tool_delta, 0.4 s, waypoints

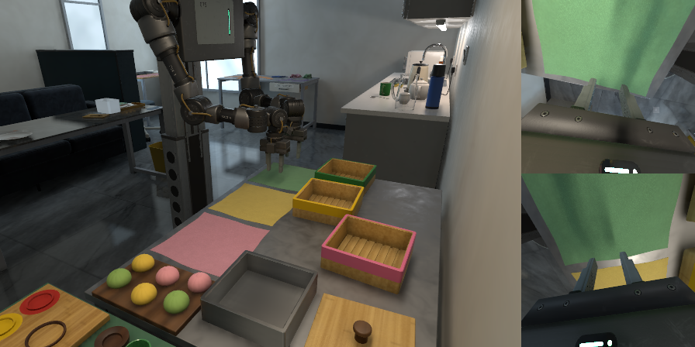R 52 481 1238, 0 100 0, 89 0 -45, 42. L 138 481 1407, 0 100 1, -89 0 46, 42. Base. Camera 548, 0 38 93, 100 1 0

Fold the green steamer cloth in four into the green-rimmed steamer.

R496510554501500500500 L489490554500501500500
